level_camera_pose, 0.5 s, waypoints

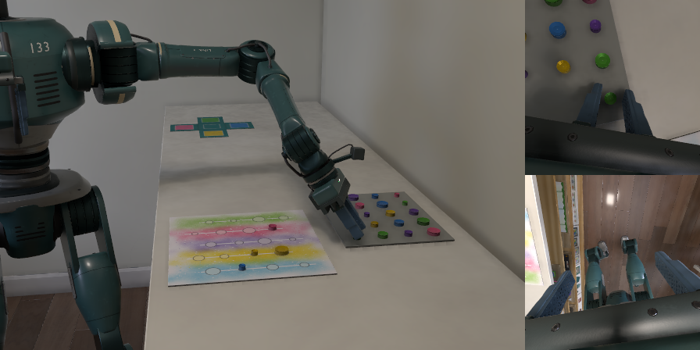R -446 229 880, 0 100 0, -90 0 -44, 110. L 193 483 1061, 56 82 -14, -26 0 -97, 29. Base. Camera 510, 0 33 95, 100 0 0
R388557470500600500410500456110 L548621515556582486474500403029 B500500500

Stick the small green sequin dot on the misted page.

L548621515556582486475500403026
